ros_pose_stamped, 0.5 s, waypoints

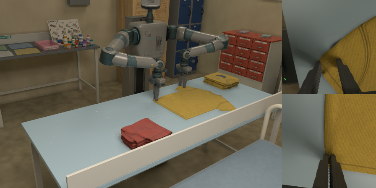R 477 -244 14, 0 0 -100, 100 2 0, 4. L 381 104 14, 0 0 -100, 100 1 0, 37. Base. Camera 1806 -1352 779, -74 55 -39, 58 81 3
right_pose: {position: {x: 0.4770, y: -0.2437, z: 0.0142}, orientation: {x: 0.701, y: 0.713, z: 0.000, w: 0.002}}
right_gripper: {position: 0.0045}
left_pose: {position: {x: 0.3806, y: 0.1036, z: 0.0144}, orientation: {x: 0.702, y: 0.712, z: 0.000, w: 0.000}}
left_gripper: {position: 0.0372}
base: {forward: 0.0000, left: 0.0000, turn_left: 0.000}

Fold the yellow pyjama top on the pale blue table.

right_pose: {position: {x: 0.4770, y: -0.2442, z: 0.0112}, orientation: {x: 0.702, y: 0.712, z: -0.001, w: 0.003}}
right_gripper: {position: 0.0055}
left_pose: {position: {x: 0.3860, y: 0.1042, z: 0.0118}, orientation: {x: 0.704, y: 0.710, z: 0.002, w: 0.000}}
left_gripper: {position: 0.0302}
base: {forward: -0.0001, left: -0.0001, turn_left: 0.000}
